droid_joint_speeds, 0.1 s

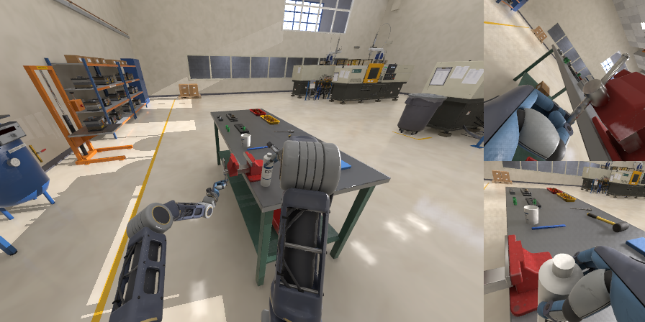R joints 27 25 -4 93 64 24 -21, 794 -361 157, 48 46 -75, 69 -72 0, 45, tips 13 9 105, 17 67 105, 3 67 105, -11 63 102. L joints 6 77 38 72 -46 -48 98, 908 -161 -7, 23 -95 22, -97 -21 13, 0, tips 18 -37 68, 13 -48 107, 5 -37 62, -9 -34 55. Torso joints 457. Camera 150 -26 573, 83 -25 -50, -29 -96 0

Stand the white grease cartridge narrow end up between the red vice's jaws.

[-0.39, -0.16, -0.49, -0.36, -0.74, 0.32, 1.03, 0.62, 0.000, 0.000, 0.000, 0.000, 0.000, 0.000, 0.000, 0.000, 0.000, 0.000, 0.000, 0.000, 0.17, -0.53, 0.13, 0.62, 0.32, -0.02, -0.20, 1.00, 0.000, 0.000, 0.000, 0.000, 0.000, 0.000, 0.000, 0.000, 0.000, 0.000, 0.000, 0.000, 0.001]
